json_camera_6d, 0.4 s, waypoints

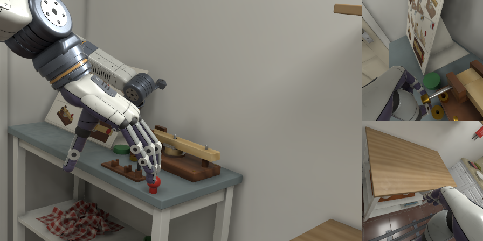R -102 67 718, -8 97 24, 100 8 3, 96, tips 15 -12 123, 21 106 124, 4 106 125, -13 107 122, -28 104 102. L -163 51 1596, 10 90 43, 71 24 -66, 7, tips 15 -30 124, 16 -60 126, 6 -45 63, -10 -43 56, -22 -42 51. Base. Camera 1409, 8 -97 -24
{"right": {"position": [-0.102, 0.067, 0.718], "rotation": [-0.011, -0.244, 0.970, 0.996, 0.079, 0.031], "gripper": 0.096, "thumb": [0.015, -0.012, 0.123], "index": [0.021, 0.106, 0.124], "middle": [0.004, 0.106, 0.125], "ring": [-0.013, 0.107, 0.122], "little": [-0.028, 0.104, 0.102]}, "left": {"position": [-0.163, 0.051, 1.596], "rotation": [0.698, -0.376, 0.609, 0.708, 0.239, -0.664], "gripper": 0.007, "thumb": [0.015, -0.030, 0.124], "index": [0.016, -0.060, 0.126], "middle": [0.006, -0.045, 0.063], "ring": [-0.010, -0.043, 0.056], "little": [-0.022, -0.042, 0.051]}, "base": [0.000, 0.000, 0.000]}

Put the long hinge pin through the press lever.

{"right": {"position": [-0.102, 0.067, 0.718], "rotation": [-0.011, -0.244, 0.970, 0.996, 0.079, 0.031], "gripper": 0.096, "thumb": [0.015, -0.012, 0.123], "index": [0.021, 0.106, 0.124], "middle": [0.004, 0.106, 0.125], "ring": [-0.013, 0.107, 0.122], "little": [-0.028, 0.104, 0.102]}, "left": {"position": [-0.155, 0.050, 1.604], "rotation": [0.698, -0.377, 0.609, 0.708, 0.239, -0.664], "gripper": 0.000, "thumb": [0.019, -0.062, 0.110], "index": [0.022, -0.027, 0.109], "middle": [0.006, -0.045, 0.063], "ring": [-0.010, -0.043, 0.056], "little": [-0.021, -0.041, 0.051]}, "base": [0.000, 0.000, 0.001]}
